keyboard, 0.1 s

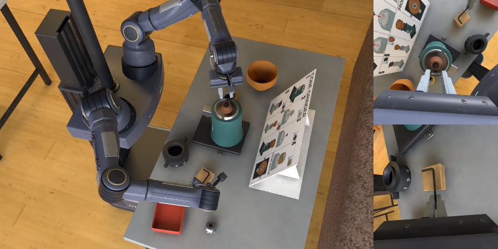R -85 1466 654, -18 82 55, 72 49 -50, 4. L 33 1214 905, 0 100 0, -100 0 -8, 26. Base. Camera 1503, -8 84 54, 100 9 0

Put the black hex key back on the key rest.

R> f2 z20 L> f1 s1
